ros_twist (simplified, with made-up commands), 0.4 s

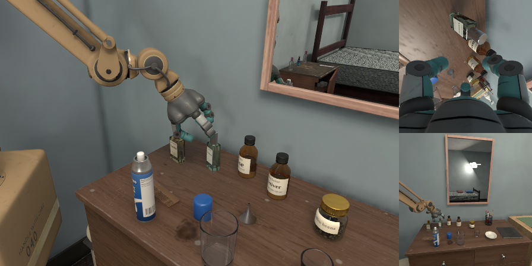R 620 50 166, 57 -1 -82, 81 -18 56, 66, tips 0 -44 119, 38 22 120, -37 21 119. Camera 497 -667 501, 15 89 -43, 99 -16 1

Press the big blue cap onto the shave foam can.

twist: {linear: {x: -0.037, y: -0.055, z: -0.015}, angular: {x: 0.18, y: -0.28, z: -0.65}}
gripper: {position: 0.066}
thumb: {thumb_x: 0.000, thumb_y: 0.000, thumb_z: 0.000}
index: {index_x: 0.000, index_y: 0.000, index_z: 0.000}
middle: {middle_x: 0.000, middle_y: 0.000, middle_z: 0.000}
